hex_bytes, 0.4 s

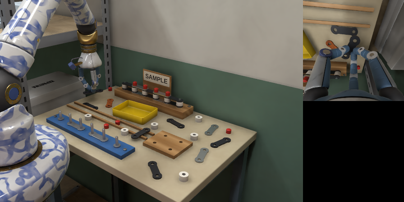R -236 475 1216, 0 100 2, -42 -2 91, 6, tips 0 -20 146, 5 4 147, -5 4 147. Base. Camera 536, 0 40 92, 100 0 0

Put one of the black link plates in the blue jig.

A0A55674280D7F8D5DEA7800800800800800800800800800800800800
